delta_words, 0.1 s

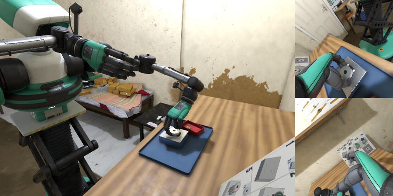R -57 103 541, 87 35 34, 34 6 -94, 96, tips 15 -12 123, 21 106 124, 4 106 125, -13 107 122, -28 104 102. L 108 447 679, -1 100 0, 80 0 60, 46, tips 16 -16 125, 23 -77 126, 5 -76 125, -10 -43 56, -22 -42 51. Base. Camera 502, -1 39 92, 100 3 0

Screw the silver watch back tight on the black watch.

R right 0 L near 1 ccw 7 open 4t499502500i500497500m500497500r500500500l500500500 B500500500
